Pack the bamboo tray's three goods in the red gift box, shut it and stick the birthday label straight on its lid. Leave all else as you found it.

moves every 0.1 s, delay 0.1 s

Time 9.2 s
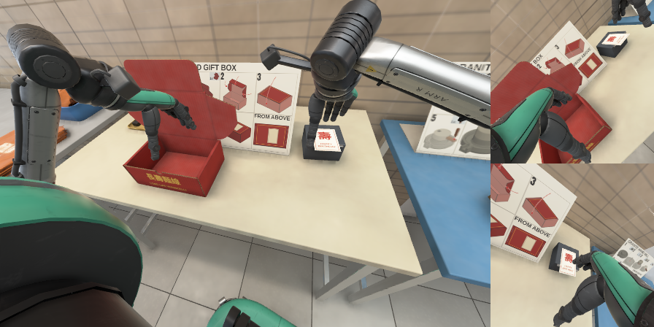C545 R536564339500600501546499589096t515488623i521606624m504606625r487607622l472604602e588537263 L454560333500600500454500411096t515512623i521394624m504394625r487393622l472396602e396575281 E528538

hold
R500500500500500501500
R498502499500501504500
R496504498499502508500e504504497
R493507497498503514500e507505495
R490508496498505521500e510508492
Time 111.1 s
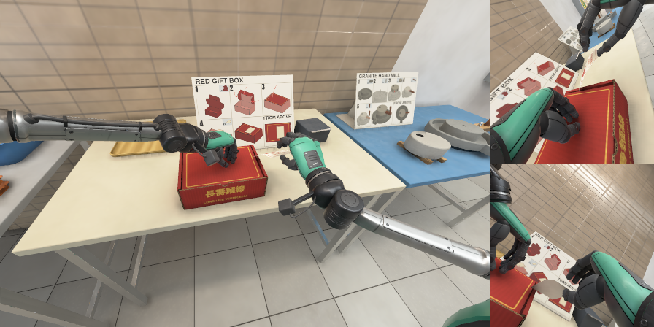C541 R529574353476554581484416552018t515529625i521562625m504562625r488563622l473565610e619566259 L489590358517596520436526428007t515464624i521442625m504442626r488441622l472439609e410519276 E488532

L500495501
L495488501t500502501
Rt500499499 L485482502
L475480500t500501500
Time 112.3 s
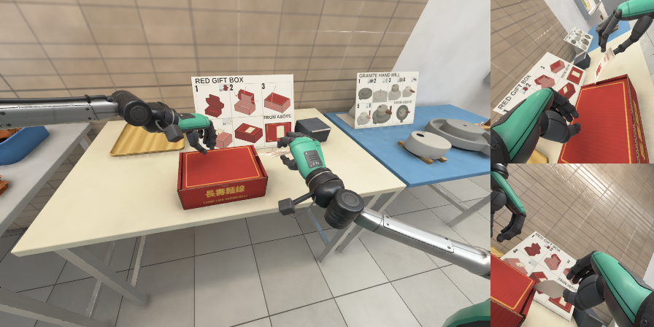C541 R529574352476554581484416552019t514528624i521562625m504562625r488563622l473565610e619566259 L473578358517597520436526428008t515465624i521442625m504442626r488441622l472439609e399520267 E488532

hold
Rt501501500
Rt500501500
hold
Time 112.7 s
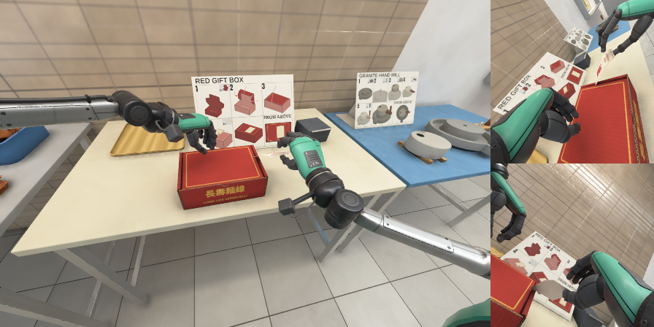C541 R529574352476554581484416552018t515529625i521562625m504562625r488563622l473565610e619566259 L473578358517597520436526428008t515465624i521442625m504442626r488441622l472439609e399520267 E488532

hold
hold
Rt500499500
hold
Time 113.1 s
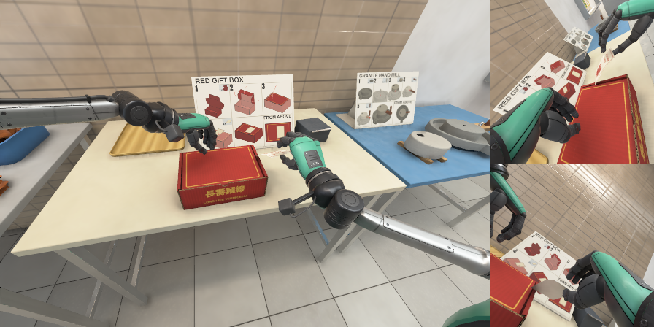C541 R529574352476554581484416552018t515529625i521562625m504562625r488563622l473565610e619566259 L473578358517597520436526428008t515465624i521442625m504442626r488441622l472439609e399520267 E488532

hold
hold
hold
R499490499 L488498503
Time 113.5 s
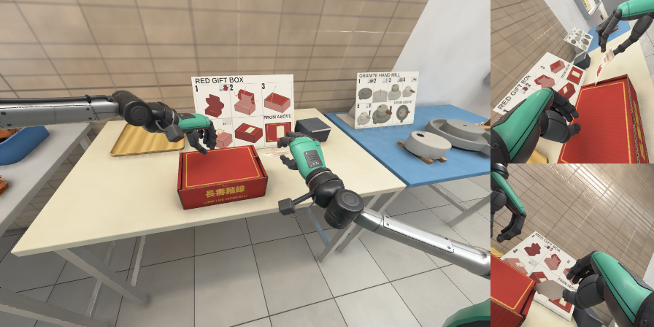C541 R529574352476554581484416552019t515528625i521562625m504562625r488563622l473565610e619566259 L473578358517597520436526428008t515465624i521442625m504442626r488441622l472439609e399520267 E488532

R496482500499501500500 L476496506
R485482500499502499500 L466495509500499499500e488509491
R473489500499504499500 L465494509500498499500
R465495501499505498500 L470495508
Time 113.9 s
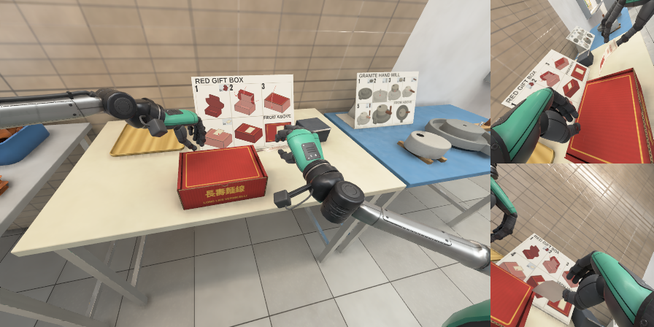C541 R523568353479555581486417553019t515528625i521562625m504562626r488563622l473565610e614571263 L462576361517596520437526427008t515465624i521442625m504442626r488441622l472439609e395523264 E488532

R462499501499505498500t499500499 L479496506
R461500500499505498500 L489499503
R461500500499506498500
R461500500499506498500
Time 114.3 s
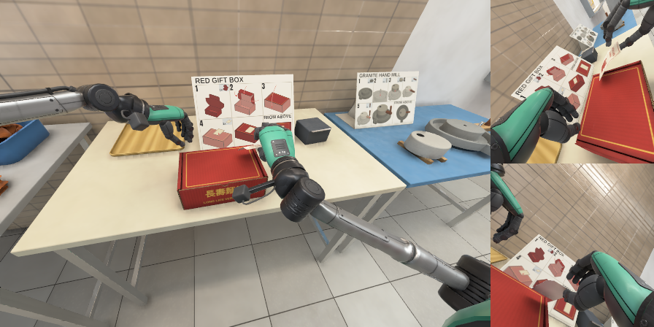C541 R508568353488557581488418556019t514528624i521562625m504562626r488563622l473565610e595586273 L456575363517597520438526426008t515465624i521442625m504442626r488441622l472439609e393525263 E488532

R462500500499505498500 L500499500
R462500500498505498500t501500500
R465501500498505498500
R474506499t501501501
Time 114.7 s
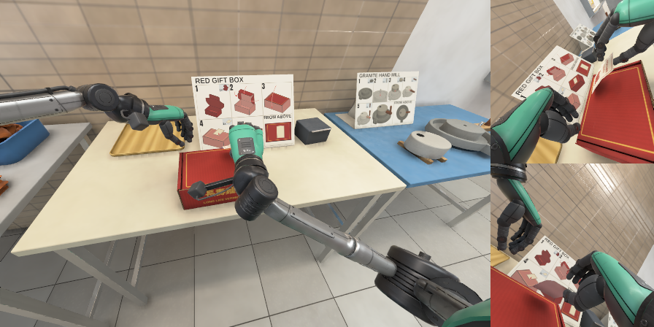C541 R494568353496560580490420559019t515528624i521562625m504562625r488563622l473565610e575592280 L456575363517597520438526426008t515465624i521442625m504442626r488441622l472439609e393525263 E488532

R487512498500502499500
R497514496
R501511494
R501507496
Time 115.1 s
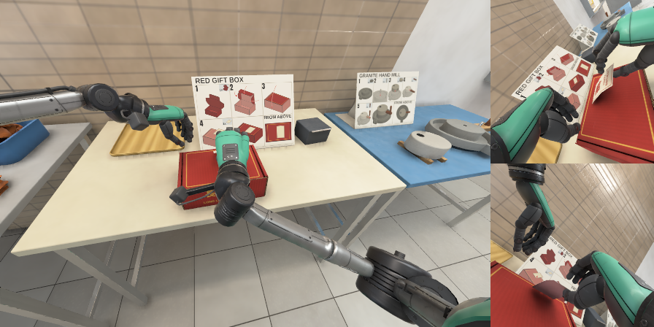C541 R490573352498560580491420560018t515529625i521562625m504562625r488563622l473565610e572594278 L456575363517597520438526426008t515465624i521442625m504442626r488441622l472439609e393525263 E488532

hold
hold
hold
R502505496t500499500 L512501503500502500500
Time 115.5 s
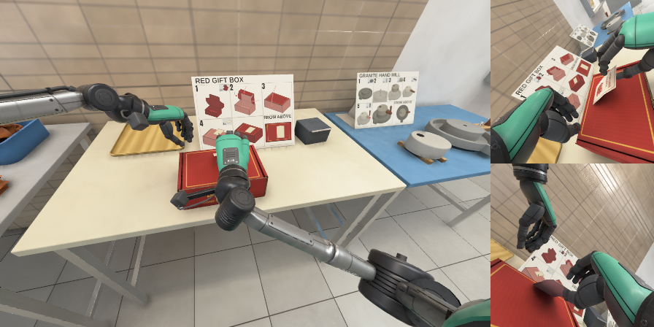C541 R490574351497560580491420560018t515529625i521562625m504562626r488563622l473565610e572594278 L456575363517597520438526426008t515465624i521442625m504442626r488441622l472439609e393525263 E488532

R502511493 L525502506500505500500
R502515492 L537504509500507500500e521505521
R502516493 L542505511500508500500e526504523
R502516494 L544506512500508500500
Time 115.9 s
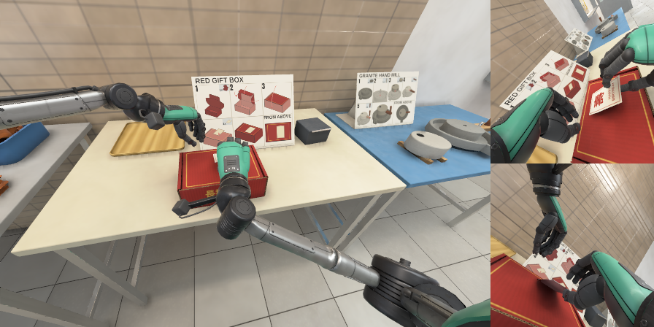C541 R491579349497560580491420559019t515528625i521562625m504562626r488563622l473565610e575596275 L469577366518597518431526432008t515465624i521442625m504442626r488441622l472439609e401527271 E488532

R501514496t500500499 L542507511500507500500
R500508498 L534511508500505500500
R500503499 L527513506
L519514505501501500500
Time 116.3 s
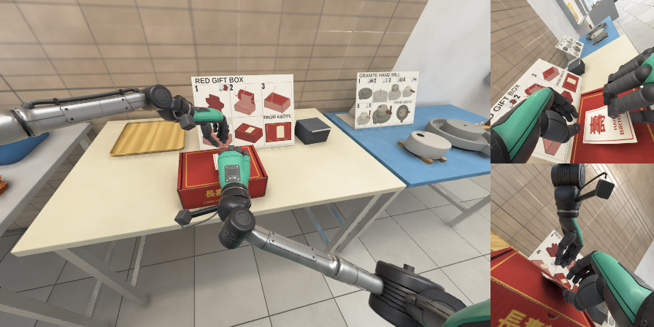C541 R491583348498560580491420559019t515528624i521562625m504562626r488563622l473565610e576596273 L483581370520597516426525437008t515465624i521442625m504442626r488441622l472439609e411531278 E488532

L514511504
L508507502
hold
Rt500500501
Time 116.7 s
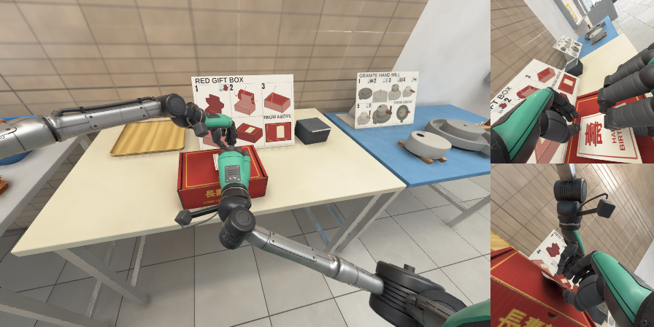C541 R491583347497560580491420559019t515528624i521562625m504562626r488563622l473565610e576596273 L487585371520597517426526438008t515465624i521442625m504442626r488441622l472439609e415533280 E488532

hold
hold
Rt500501500
hold
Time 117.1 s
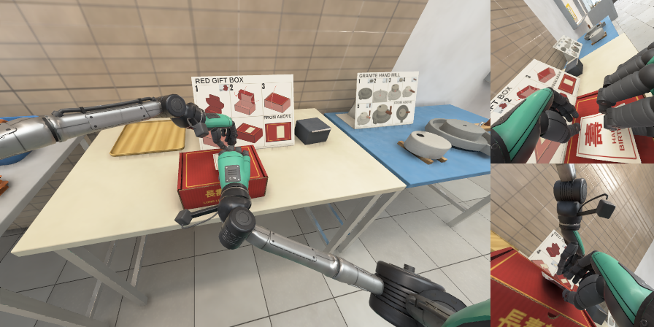C541 R491583348497560580491420559019t515528625i521562625m504562626r488563622l473565610e576596273 L487584371520597517426526438008t515465624i521442625m504442626r488441622l472439609e415533280 E488532

L500504500
L500510500e501501500
L500513499
Rt499500500 L500511500
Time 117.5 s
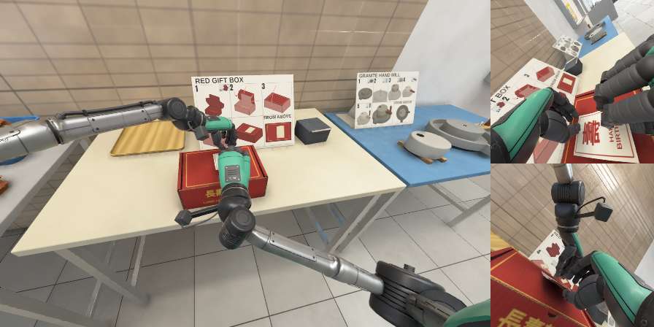C541 R491583347497560580491420559019t515529625i521562625m504562626r488563622l473565610e576596273 L487588371520597517426526438008t515465624i521442625m504442626r488441622l472439609e415534280 E488532

L500509500
L500506500
L500506499
L500507499
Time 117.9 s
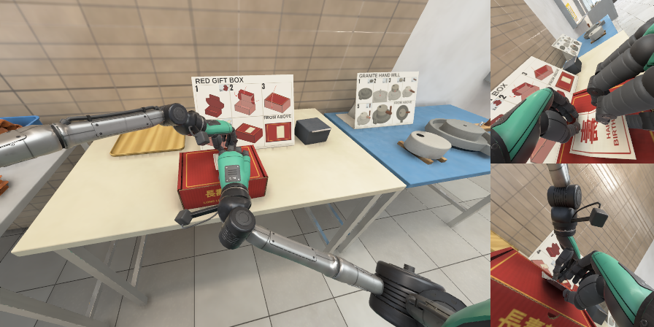C541 R491583348497560580491420559019t514528625i521562625m504562626r488563622l473565610e576596274 L487590372520597517426526438007t515464624i521442625m504442626r488441622l472439609e415535281 E488532

hold
hold
Rt501501500
Rt501502500 Lt500503501
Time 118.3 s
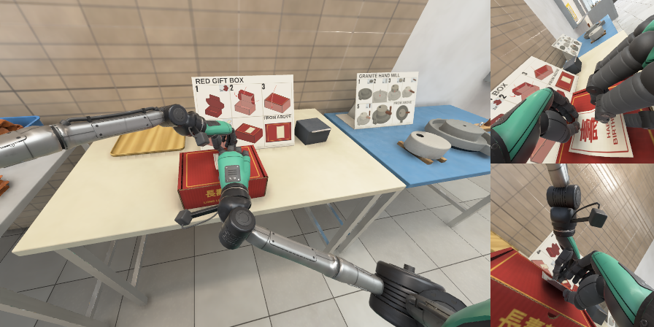C540 R491583348497560580491420559019t514529625i521562625m504562626r488563622l473565610e576596274 L487590372520597517426526438006t515463624i521442625m504442626r488441622l472439609e415535281 E488532

Rt501503500
R501500499 Lt501504502
R501500496
R502501494 Lt501505502
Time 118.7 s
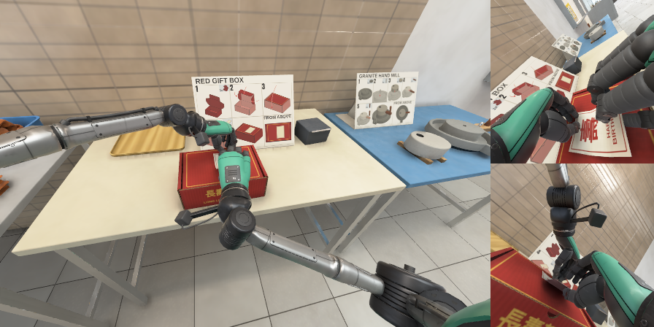C540 R492583347497560580491420559016t515531625i521562625m504562626r488563622l473565610e576597273 L487590372520597517426526438006t515463624i521442625m504442626r488441622l472439609e415535281 E488532

R502501493
Lt501506501
hold
hold
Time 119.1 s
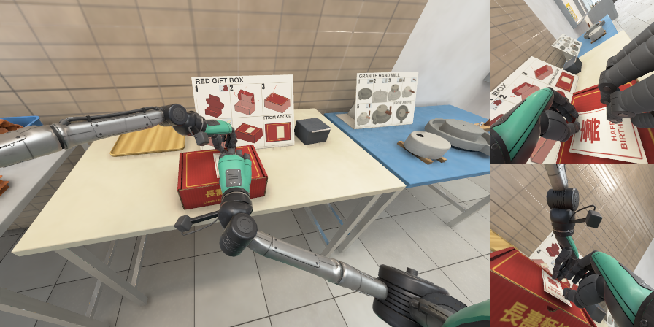C541 R492583345497560580491420559016t515532625i521562625m504562626r488563622l473565610e577597272 L487590372520597517426526438006t515463624i521442625m504442626r488441622l472439609e415535281 E488532

R500500500 Lt501506501
hold
R502499499t500497500i500503501m500503500r500503500l500502500 L501506500t501507502
R510494496t500491500i500509501m500508500r500508500l500508500 L501503500
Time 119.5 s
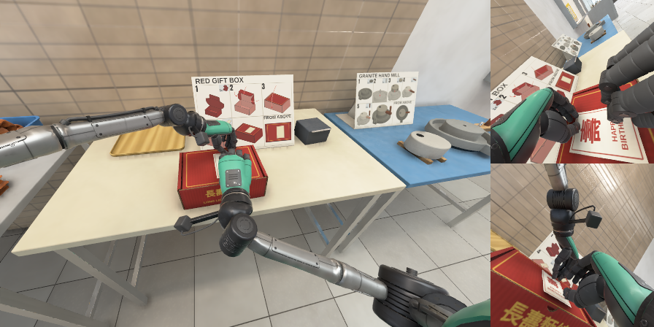C541 R492583344497560580491420559017t515531625i521563625m504563625r488563622l473566610e577597272 L487590372520597517426526438007t515464624i521442625m504442626r488441622l472439609e415535281 E488532

R520489495t500486500i500514500m500513500r500511500l500511500 L501500500
R533485502t500486500i500514500m500514500r500512500l500513500 L500496499
R543482511r500510500l500509500 L500493498t500506501
R549481515i500504500 L500492495t500503500
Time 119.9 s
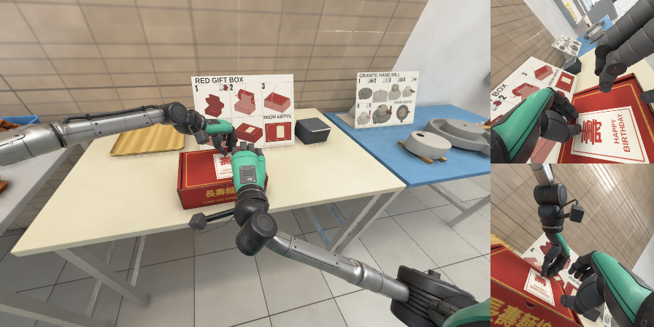C541 R504577345497560580491420559048t515516625i521578626m504578626r488578622l473580610e588592270 L487588371519597517426526438012t516469626i521442625m504442626r488441622l472439609e415534280 E488532

R550482516 L501495491t499497499
R550482516500501501500 L502498485t499495499
R550482516 L503500481
R548482515 L504501482
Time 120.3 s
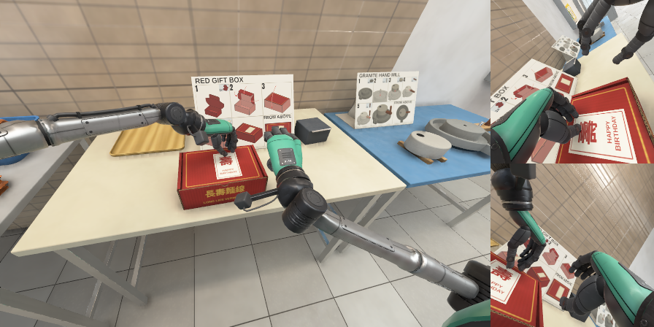C541 R524570351497560580491420559050t515514625i521579626m504580626r488580622l473581610e607579267 L488587366520597517426526438009t515466625i521442625m504442626r488441622l472439609e411531278 E488532

R544484514 L503502486e495489496
R534487511 L502502492e498493498
R524491508
R512495504 L500501499
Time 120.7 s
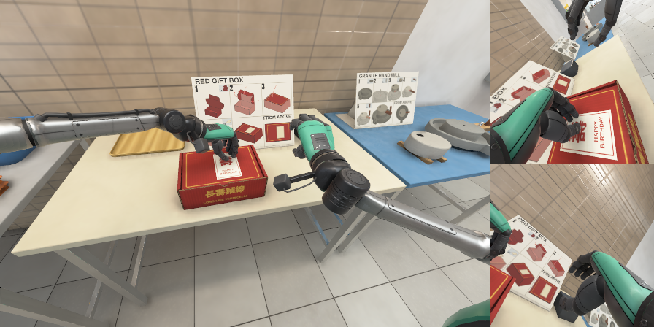C541 R538565356497560580491420559050t515514625i521579626m504580626r488580622l473581610e618562263 L489588362520597517426526438008t515465625i521442625m504442626r488441622l472439609e410529277 E488532

hold
hold
hold
L501503498
L501507496
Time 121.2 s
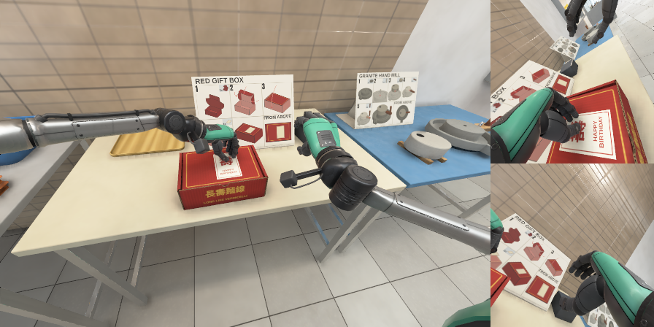C541 R539564357497560580491420559050t515514625i521579626m504580626r488580622l473581610e619561263 L489588362520597517426526438008t515465625i521442625m504442626r488441622l472439609e410529277 E488532

L500509496
L499507499
L500506500
hold
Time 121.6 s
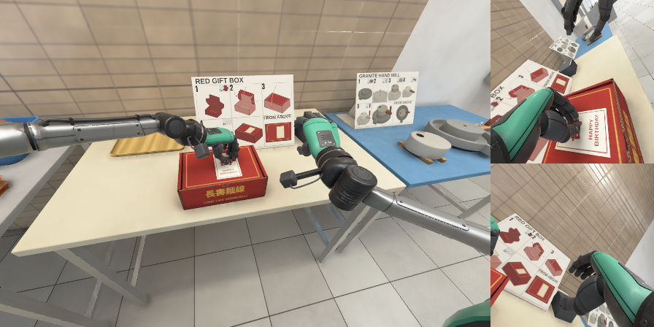C540 R539564357497559580491420559050t515514625i521579626m504580626r488580622l473581610e619561263 L489590361520596517426526438007t515464624i521442625m504442626r488441622l472439609e409530277 E488532

R500501501499500500500 L501506501t500501500
hold
hold
hold
